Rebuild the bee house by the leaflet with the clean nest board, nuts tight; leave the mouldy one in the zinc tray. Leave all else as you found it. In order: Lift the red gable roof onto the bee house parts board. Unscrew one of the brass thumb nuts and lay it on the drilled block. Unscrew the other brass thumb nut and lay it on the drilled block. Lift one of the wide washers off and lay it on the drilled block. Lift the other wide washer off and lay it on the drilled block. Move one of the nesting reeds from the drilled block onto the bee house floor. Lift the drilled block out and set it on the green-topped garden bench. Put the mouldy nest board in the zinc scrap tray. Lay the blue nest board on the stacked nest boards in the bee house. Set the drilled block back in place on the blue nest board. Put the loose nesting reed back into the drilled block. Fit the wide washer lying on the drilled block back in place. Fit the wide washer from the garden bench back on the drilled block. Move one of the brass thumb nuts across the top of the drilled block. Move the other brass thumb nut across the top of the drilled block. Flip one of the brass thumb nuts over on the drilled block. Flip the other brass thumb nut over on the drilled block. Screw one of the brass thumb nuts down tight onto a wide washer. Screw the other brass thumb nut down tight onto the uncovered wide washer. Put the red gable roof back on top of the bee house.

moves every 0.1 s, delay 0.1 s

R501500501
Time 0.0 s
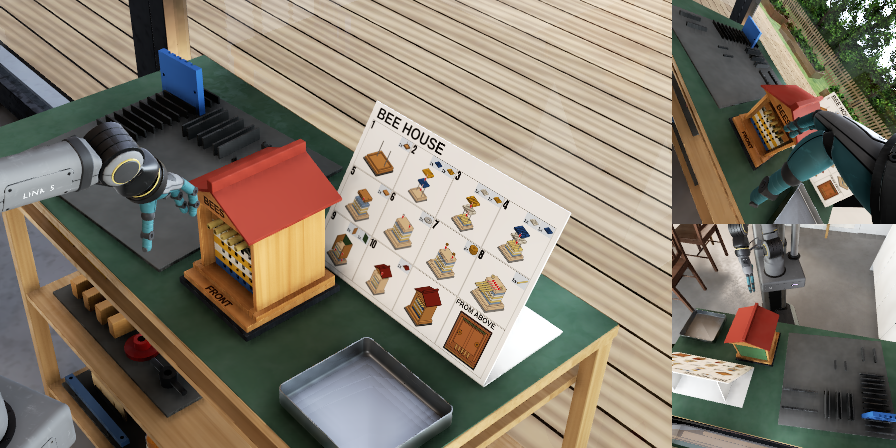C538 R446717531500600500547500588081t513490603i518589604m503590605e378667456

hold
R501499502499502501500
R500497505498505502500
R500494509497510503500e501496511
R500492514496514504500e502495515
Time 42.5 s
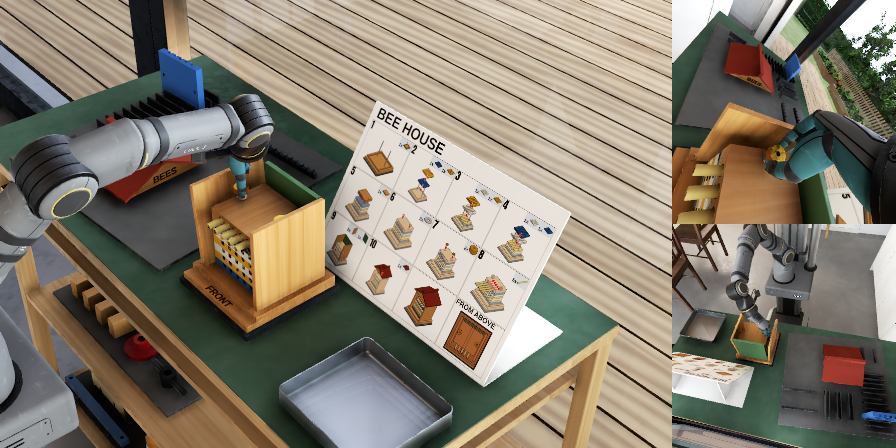C538 R468737586500600500488500599011t513522604i513555605m506537555e418680507

R501499500500504500500
R502497499500511500500
R503495498500518500500
R503495497500522500500
R504497496500527500500
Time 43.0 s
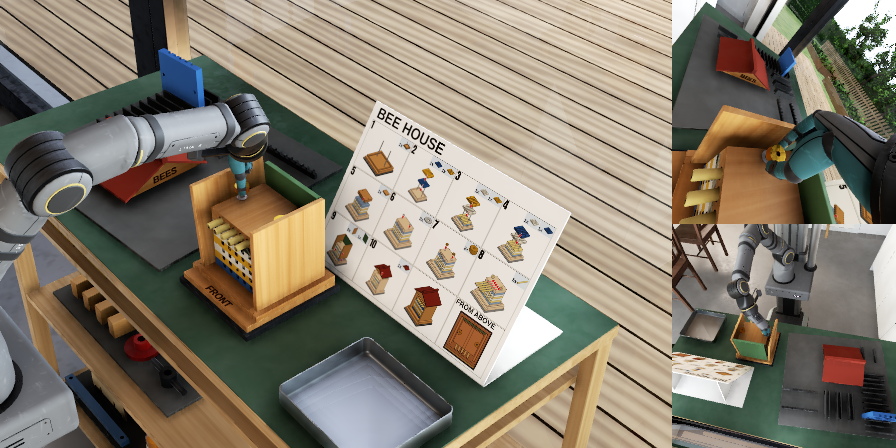C538 R469736585500600500499500600011t513522604i513555605m506537555e415678507

R507500494499533500500
R509502492499539500500
R511503490500542500500
R511503490500540499500t500505499i501495499
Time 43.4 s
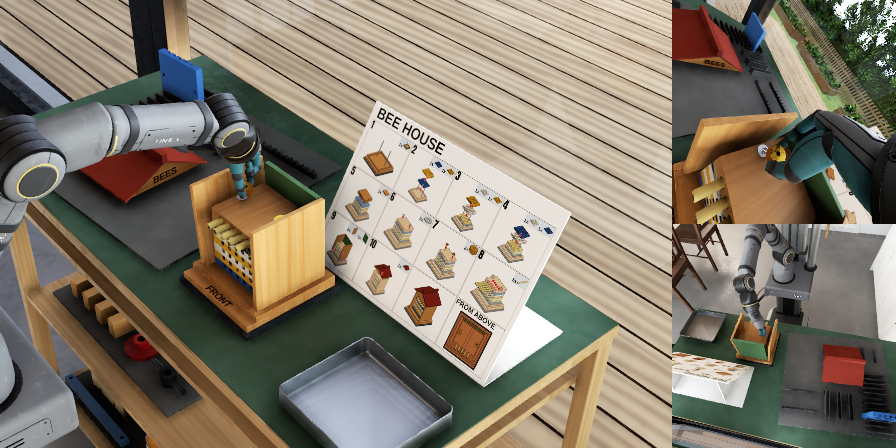C538 R471736583499600499536501593011t513522604i513555605m506537555e407672508

R510503491500536499500t500506499i501494499
R507504494500526499500t500507498i501492498m500500499
R504507496500516500500t500508498m500500498
R502508498t500503499i501496499m500500499
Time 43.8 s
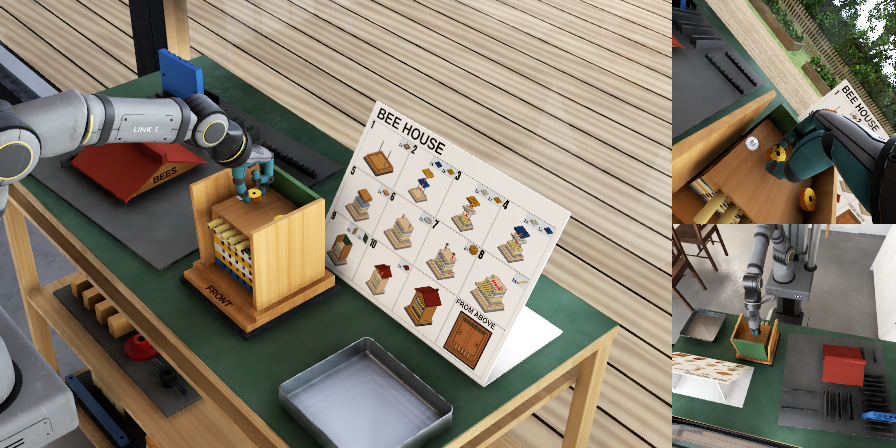C538 R474738580500600500572500569011t513523604i513555605m506537555e400669512

Rt500499500i500501500m500500501
hold
Rt500498500i500502500
Rt500498500i500502500
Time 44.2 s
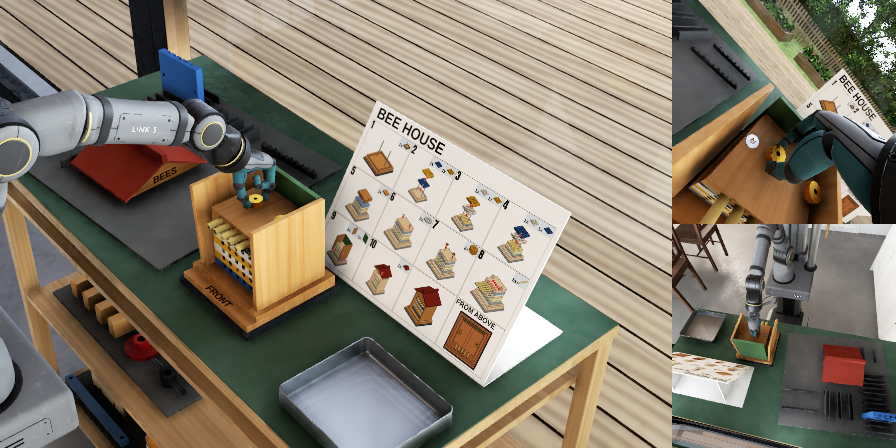C538 R474740580500600500576500564014t513521604i513557605m506537555e400669512

Rt500496500i500503500
Rt500497500i500504500m500500501
Rm500499504
Rm499500505
Rm499500505
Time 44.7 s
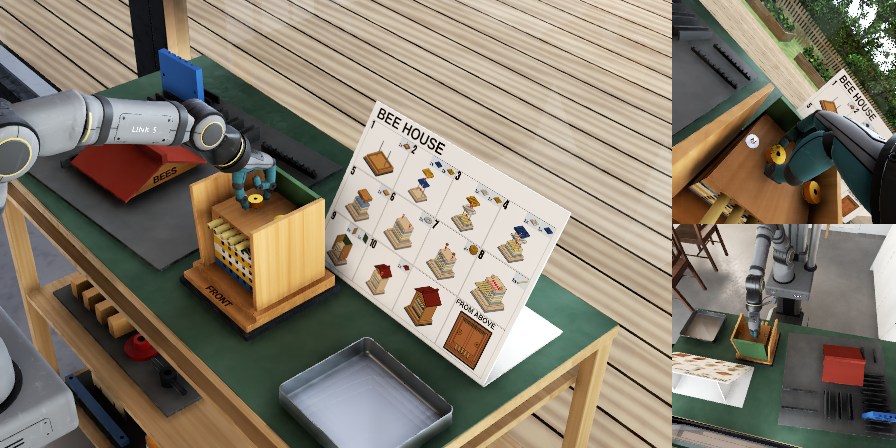C538 R474740580500600500576500565018t512518604i513561605m506537558e400669513

hold
hold
R502489498t500498500i500502500m500500501
R505480493
R514479479i500501500
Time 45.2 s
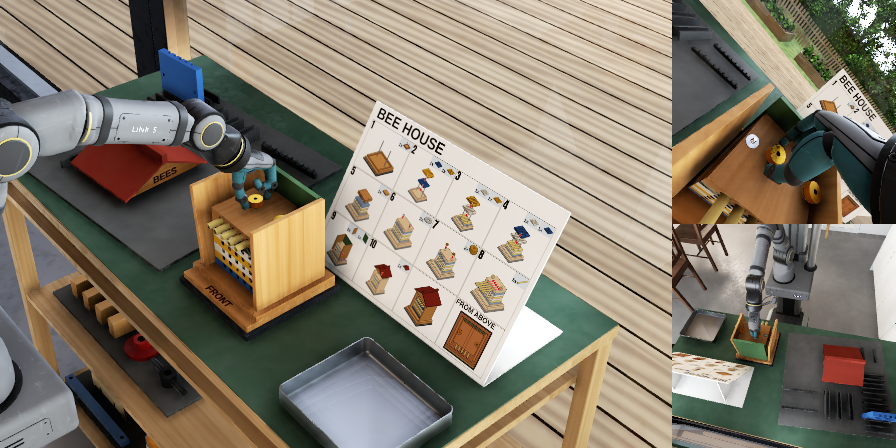C538 R475739580500600500576500565019t512517604i513562605m505537561e399669512

R522487465
R526494459
R523497464
R515499477
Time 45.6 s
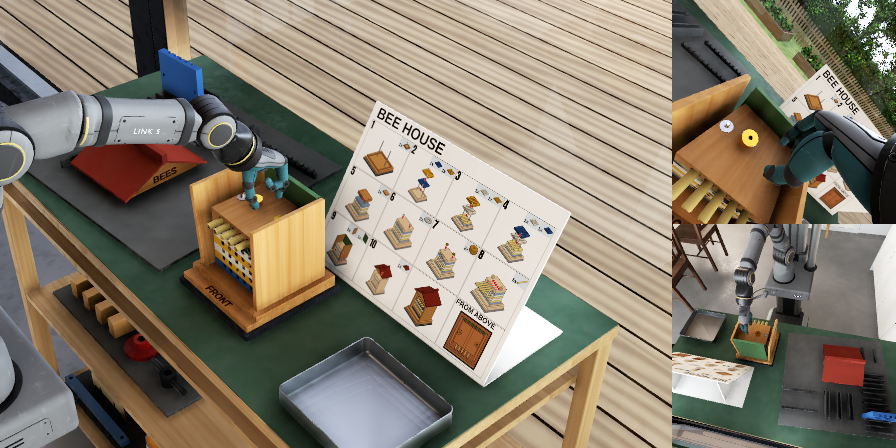C538 R481733570500600500576500565021t512516604i513563605m505537562e399668509

hold
R502500497
hold
hold
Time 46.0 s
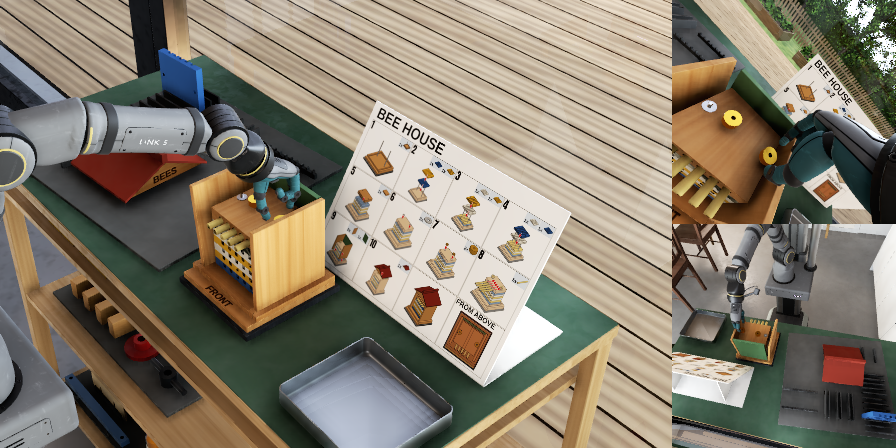C538 R484733564500600500576500565021t512516604i513563605m505537562e401669507

R502505500t500501501i500499500
R503511501t501507500i501493499
R503516501t501502500i500498500
R503517502500503500500t500506499i500494499
R502512501499516500500t500499500i499501500
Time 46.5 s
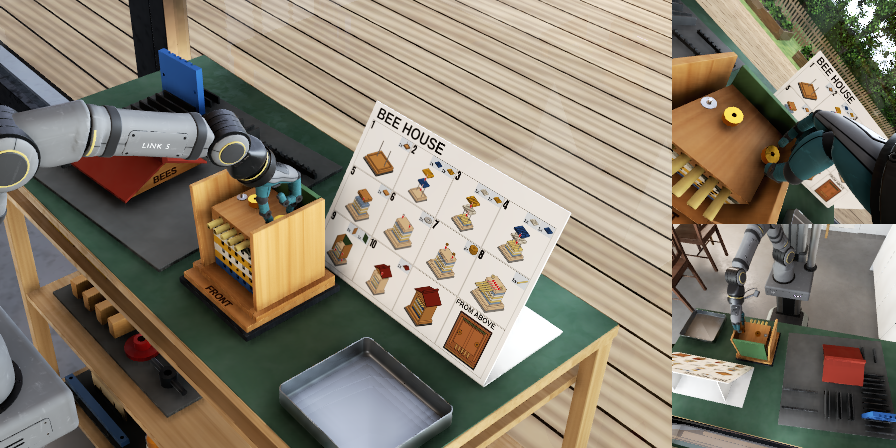C538 R485736565500600500576500565016t513520604i513559605m505537562e402669507

R501507501499531500500
R500501501499545500500i500502501
R500499500500553499500
R501498500500556499500
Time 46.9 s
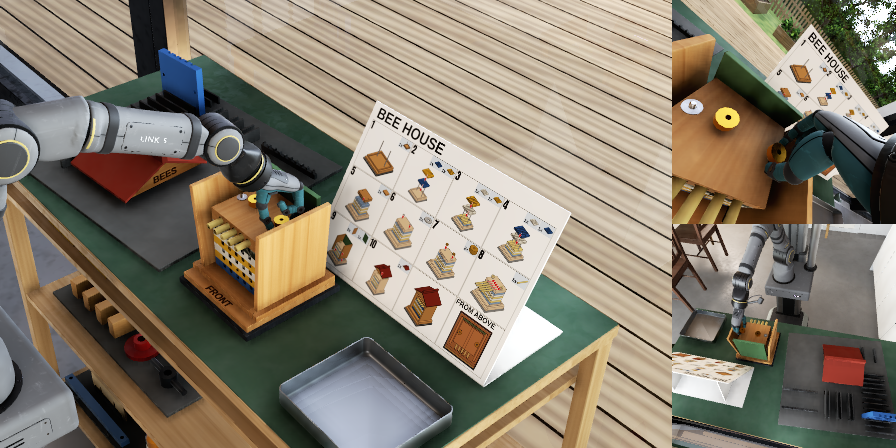C538 R485740565499600499592501539017t513519604i513560605m505537562e400669513

R502498500499554498500t500501500i500498500
R501498500499539498500t500505500i500493499
hold
Ri500495500
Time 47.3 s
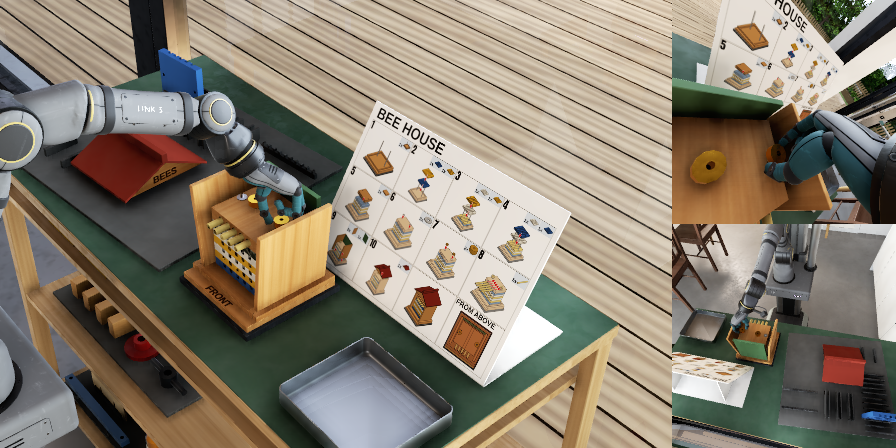C538 R486739565499600500598501478015t513520604i513559606m505537562e398672523

R501500499500500500500i500497499
R501500499500487501500t501511497i502489497m500500499
R500500499500470501500t502520493i503481492m500500497
R500500499500455501500t502523491i503478491
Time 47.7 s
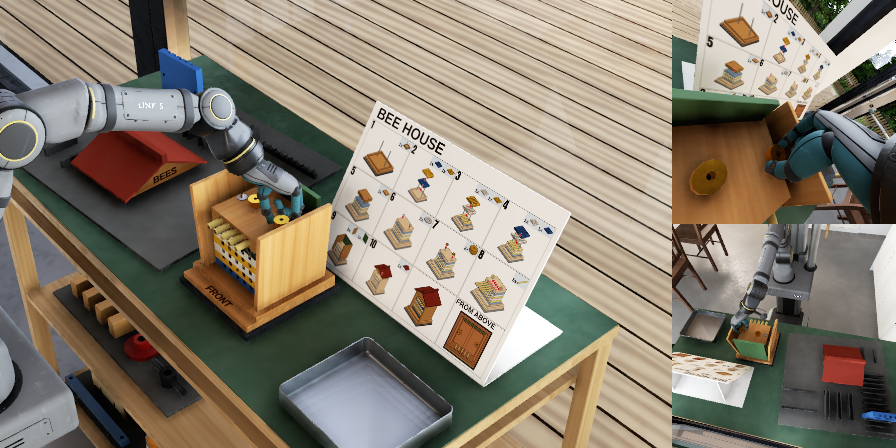C538 R486739565500600500597500476011t513522604i513555605m505537562e398672524

R500500500500447500500t501523491i503478491m500500497
R500500500501443500500t500522492m500500497
R500500499501442500500
R501500499501441500500m500500497
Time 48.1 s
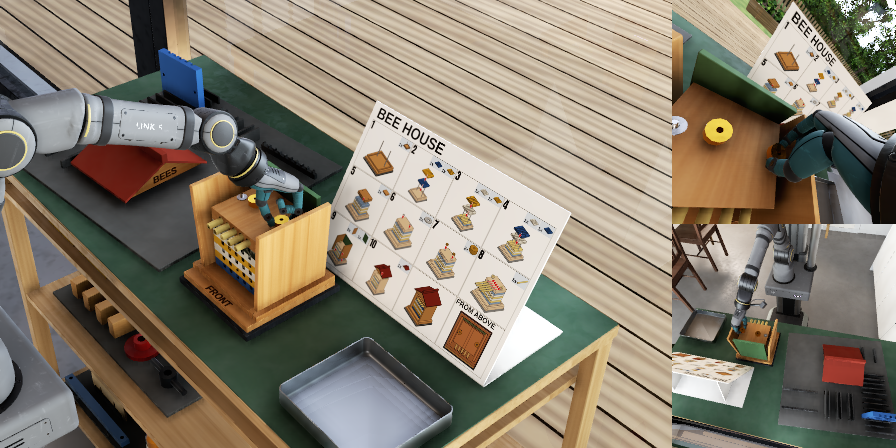C538 R485739565499600499594501534009t515525604i513555605m505537558e399669514

R500499500501438500500e538516466
R500499500502434501500
R500499500502432501500t500521492i504477491m500500498
R501499499502436501500t500516495i503482494
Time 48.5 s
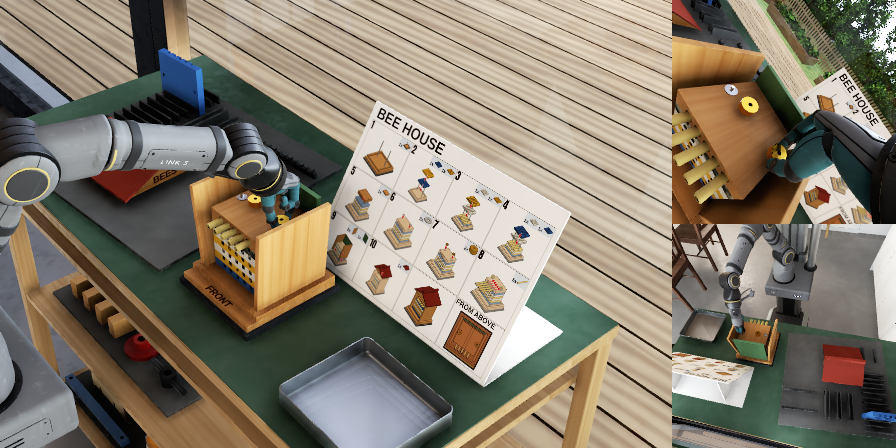C538 R485739565500600498547502588009t513525604i513555605m505537555e410673503

R500499499502455500500t500506499i500494499m500500499
R500499499501480500500t502499500i498501500m500500501
R499499498500505500500t502499500i499501500
R499499498500521501500t501498500i500502500
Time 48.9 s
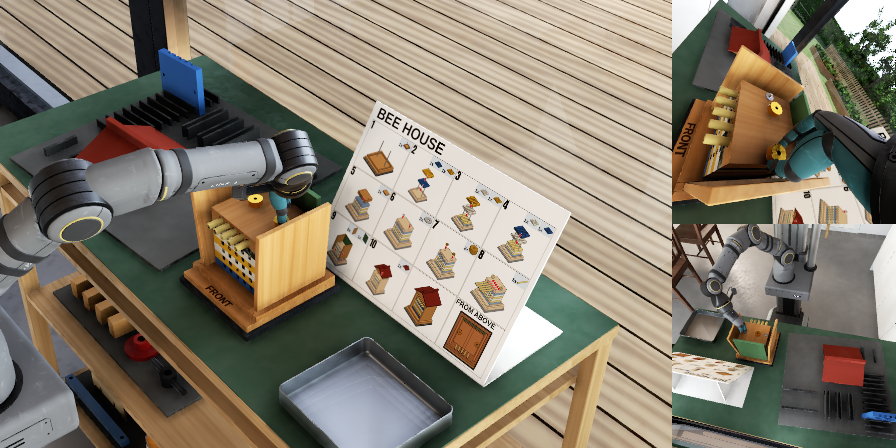C538 R486739565500600500490500599010t513524604i513556605m505537554e423685501

R498499498500530501500t501498500
R498499498500532500500t500493500i500505499m500500502
R498498498500532500500t500489500i500511499m500500504
R498498497500532499500t499490500i500512499m500500505
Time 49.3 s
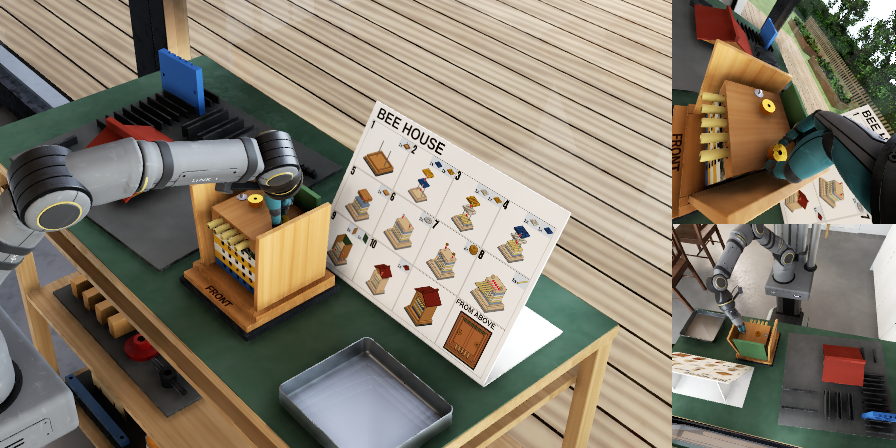C538 R485739565500600500519500598015t514521604i513560605m505537555e416678500

R498498498500532500500i500507500m500500505
R497499498500532500500i500501500
R497499498499532500500i500498501m500500502
R497499498499530500500
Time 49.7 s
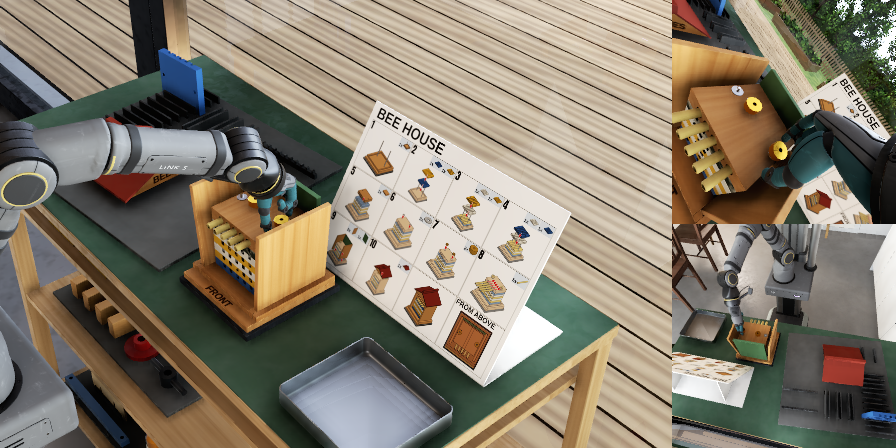C538 R484739564500600500555500583029t513512604i513570605m505537561e407671503

R491498501500521499500m500500501
R485499502500511499500
R481499500
R481500495
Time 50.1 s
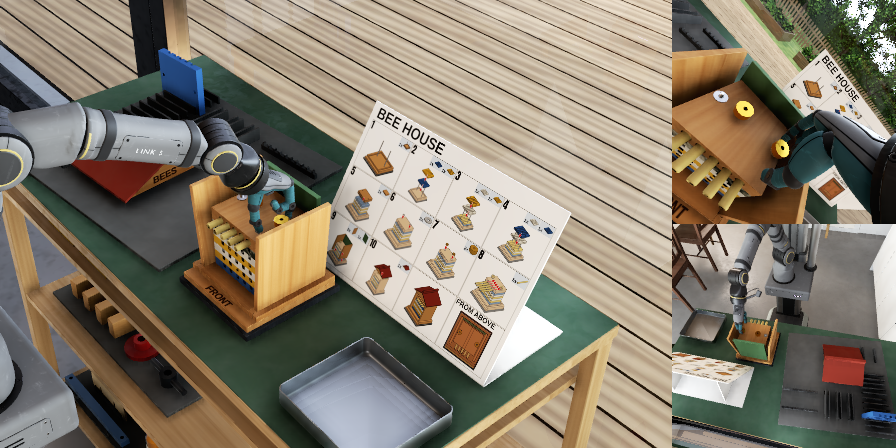C538 R482738564500600500576500565030t513511604i512571606m505537562e399668506

R485500488i501493500
R492500482i500491499
R501500480500500501500i499491499
R510500481i498493499
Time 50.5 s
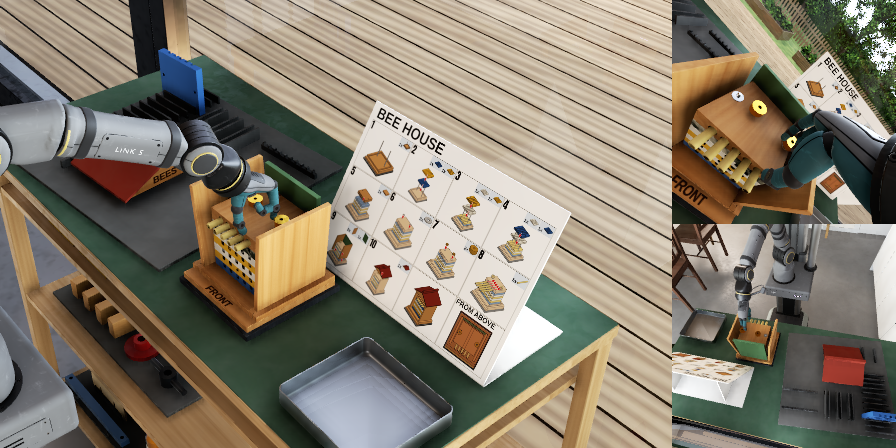C538 R476738561501600500576500564030t513511604i514570605m505537562e394666505

R516500488i499499500
R518500495i500502501
R518499504i500503501
R514500510i500503500
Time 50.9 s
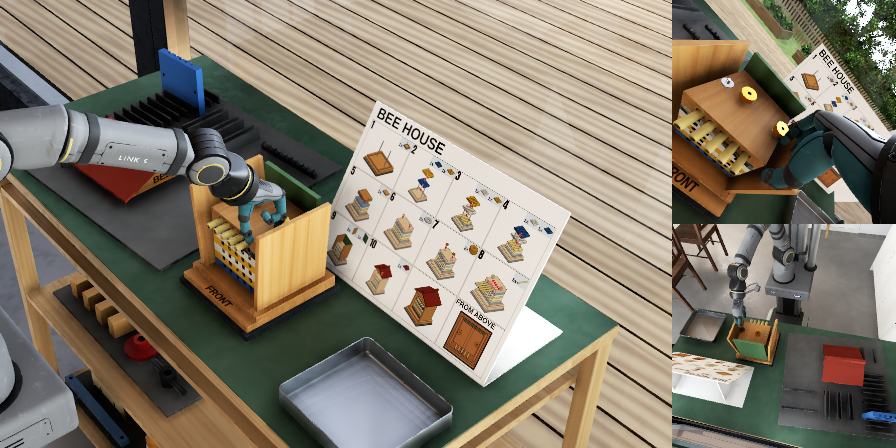C538 R480738556500600500577500564027t513511604i513565605m505537562e396666504

R507500516
R500500518i500501500
R491499518
R485499514
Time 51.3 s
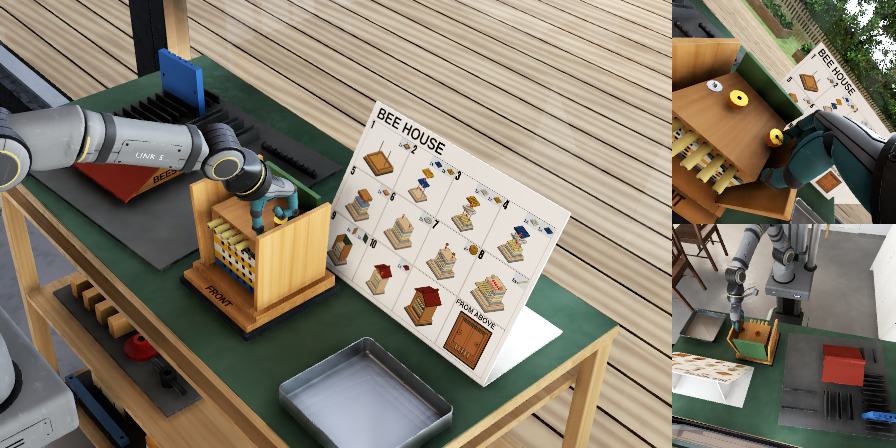C538 R484738560500600500577500564029t513511604i512569605m505537562e400668506

R481500505i502497500
R481500496
R485500488i502493500
R491499482i501491500
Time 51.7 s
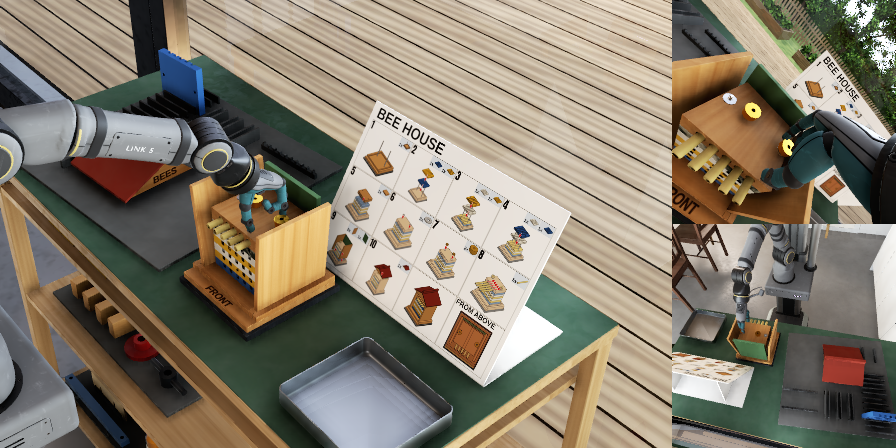C538 R478738564500600500577500564032t513511604i513574605m505537562e396667506

R501499480i500491500
R509500481i499493500
R515500488i498498500
R518500495i499502500
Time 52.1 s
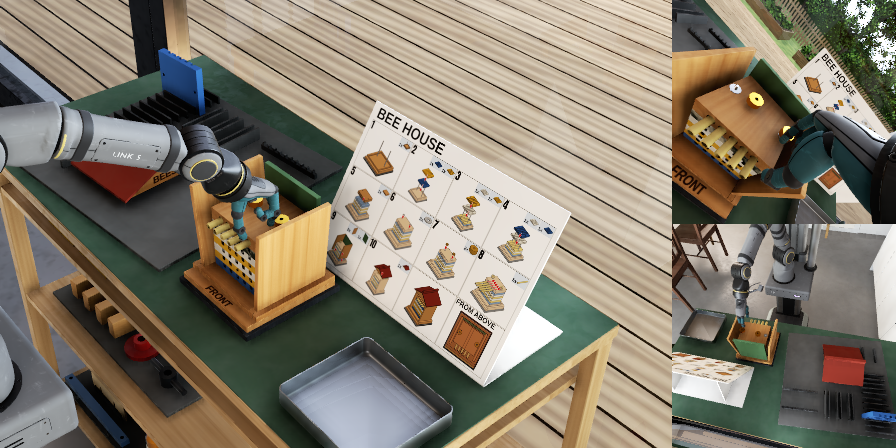C538 R477738558500600500577500564027t513511604i514565605m505537562e393666504

R517500504i499504500
R514500511
R507500516
R500499518
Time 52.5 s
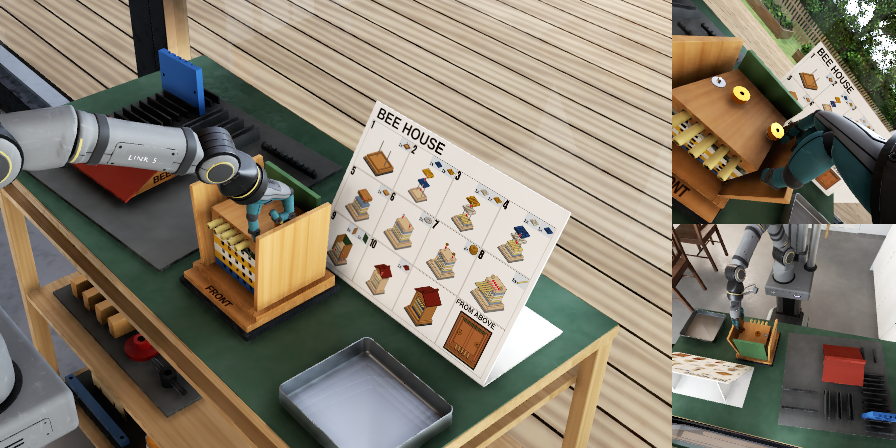C538 R483738558500600500577500564028t513511604i513566605m505537562e398667505

R492500517i500503500
R485500514i501501500
R481500506i502498500
R480499498i502495500
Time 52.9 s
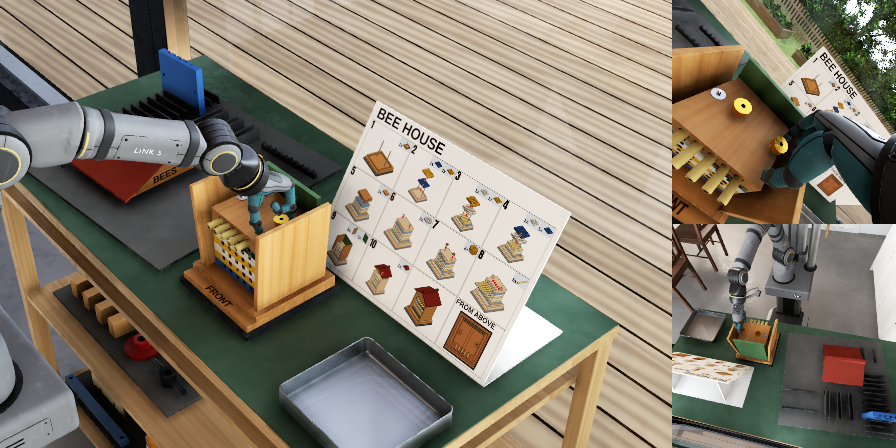C538 R482738563500600500577500564031t513511604i511572605m505537562e399668507

R484499489i502492500
R491499482i501490500
R501500479i500490500
R508500480
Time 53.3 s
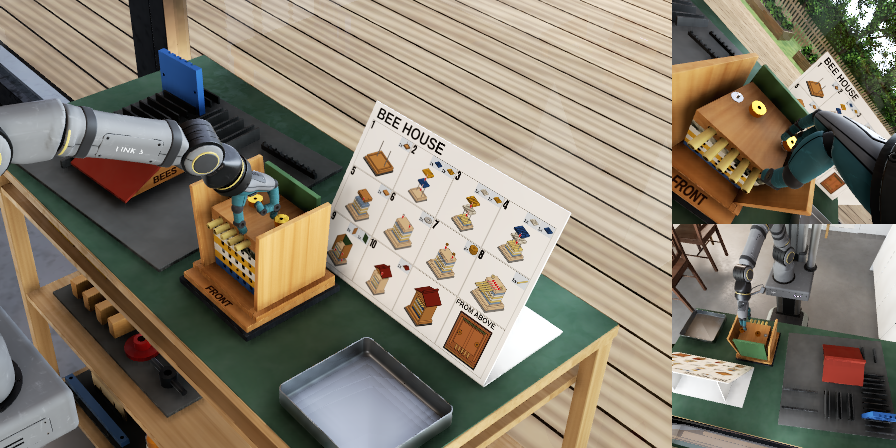C538 R476738561500600500576500565030t513511604i515570605m505537562e394666505

R509500487i498499500
Ri499503500
hold
hold
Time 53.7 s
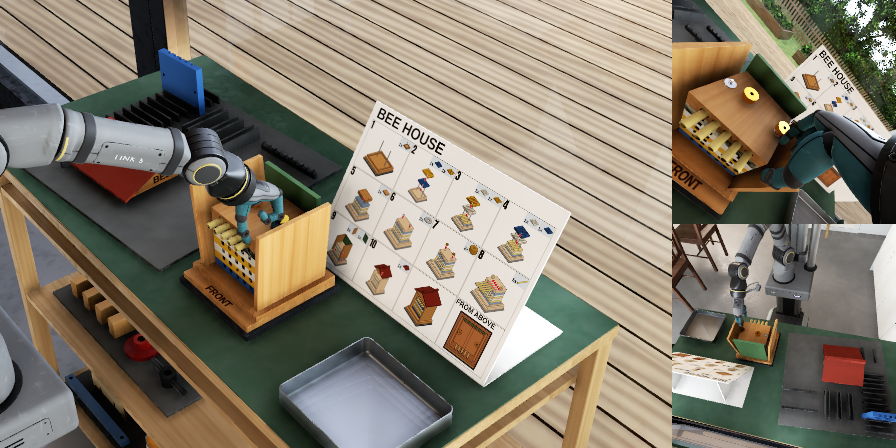C538 R478738556500600500577500564027t513511604i513565605m505537562e394666504

hold
R507500500
R513500501
R517500506
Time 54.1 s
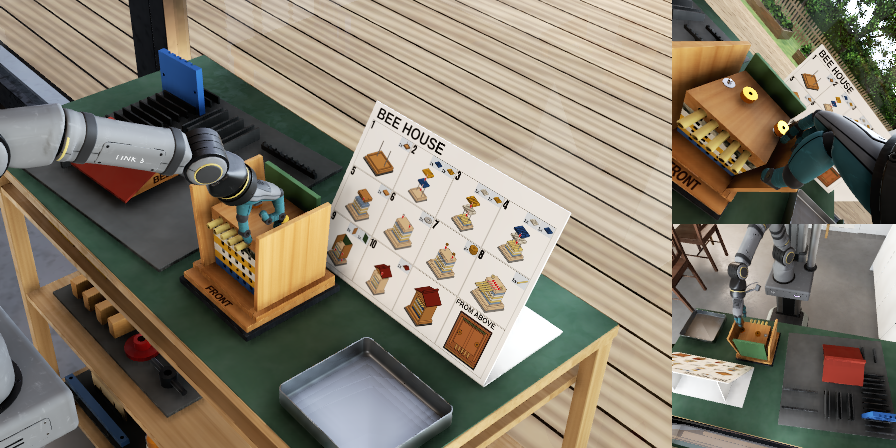C538 R479738556500600500577500564028t513511604i513567605m505537562e394666504

R514500511
R507500516
R500500518i500501500
R492500517
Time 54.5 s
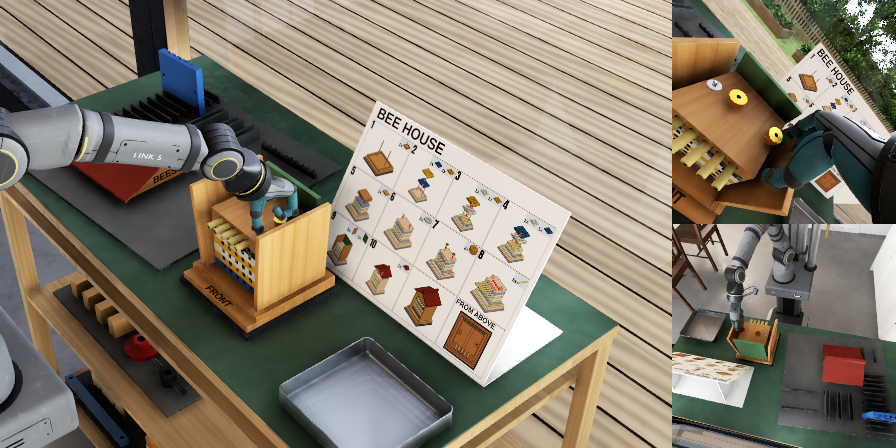C538 R484738560500600500577500564028t513511604i512567605m505537562e399668506

R485499514
R481499506
R480499497i502495501
R485500488i501493501
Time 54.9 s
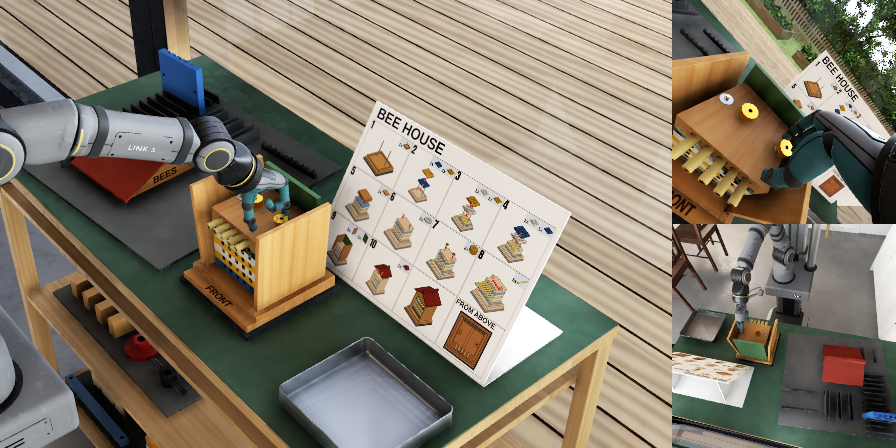C538 R479738564500600500577500564031t513511604i512573605m505537562e397667507

R491500482i501491500
R501500479i500491500
R509500480i499493499
R516500487i498498500
